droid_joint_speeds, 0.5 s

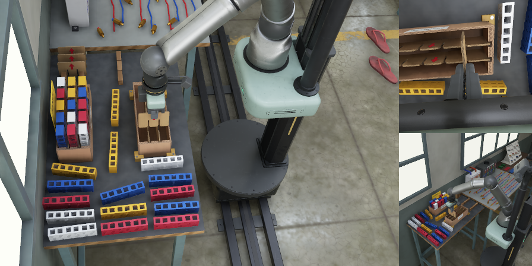R joints -58 30 -32 101 19 55 18, 466 284 973, 0 0 -100, 0 100 0, 2. Torso joints 507. Base. Camera 560 1130 2093, -16 -56 -81, -98 15 9

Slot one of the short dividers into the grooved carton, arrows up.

[0.05, 0.10, 0.06, 0.06, 0.06, -0.15, -0.05, 1.00, 0.000, 0.000, 0.000, 0.000]
